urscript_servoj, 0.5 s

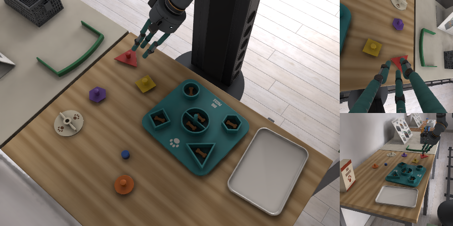R joints 55 -115 54 138 94 -39 119, 395 -27 87, 42 -36 -83, 65 -52 56, 34. Torso joints 849. Camera 894 525 996, -35 -31 -88, -63 78 -2
servoj([0.9539, -2.0061, 0.9375, 2.4044, 1.6337, -0.6755, 2.0807])
rq_move(187)
set_torso([0.849])

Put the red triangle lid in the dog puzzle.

servoj([1.0276, -1.9731, 0.9832, 2.3774, 1.6456, -0.6736, 2.1481])
